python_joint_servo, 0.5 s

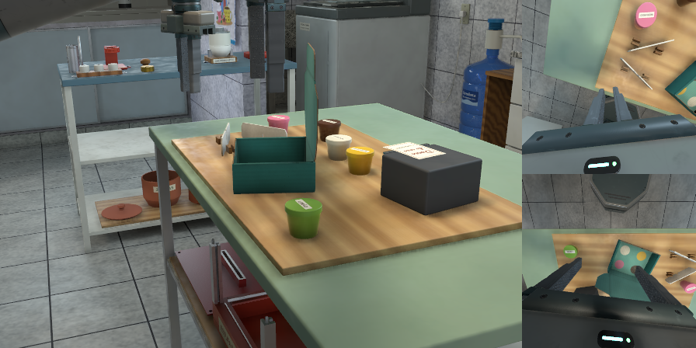R joints 107 17 -88 90 -74 97 -106, 599 -19 220, 0 0 -100, 0 100 0, 128. L joints 127 62 -123 116 105 -84 84, 509 382 141, -1 1 -100, 59 -81 -1, 20. Torso joints 616. Base. Camera 403 -947 377, 18 93 -32, 98 -20 -2
right.servo_j([1.862, 0.293, -1.535, 1.563, -1.294, 1.691, -1.850])
right.gripper.move(0.128)
left.servo_j([2.218, 1.090, -2.147, 2.027, 1.830, -1.470, 1.473])
left.gripper.move(0.020)
torso.move(0.616)
base.move(0.000, 0.000, 0.000)

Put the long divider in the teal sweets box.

right.servo_j([1.863, 0.292, -1.534, 1.565, -1.293, 1.691, -1.847])
left.servo_j([2.068, 0.858, -2.187, 1.882, 1.810, -1.266, 2.159])
